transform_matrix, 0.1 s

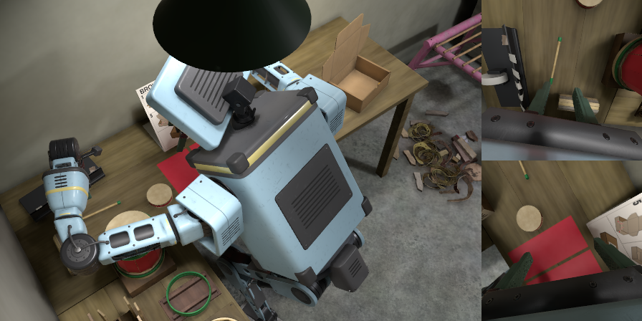R 437 37 183, 16 26 -95, 85 -52 0, 110. L 500 379 184, 1 0 -100, -94 35 -1, 40. Base. Camera -479 705 1531, 40 -44 -81, -76 -65 -3
right matrix: 0.496 0.854 0.158 0.437 0.814 -0.520 0.260 0.037 0.304 0.000 -0.953 0.183; gripper: 0.110
left matrix: -0.351 -0.936 0.006 0.500 -0.937 0.351 -0.005 0.379 0.002 -0.007 -1.000 0.184; gripper: 0.040
base: 0.000 0.000 0.000

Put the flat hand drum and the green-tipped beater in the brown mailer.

right matrix: 0.496 0.854 0.158 0.434 0.814 -0.520 0.260 0.044 0.304 0.000 -0.953 0.178
left matrix: -0.350 -0.937 0.006 0.505 -0.937 0.350 -0.005 0.381 0.003 -0.007 -1.000 0.177
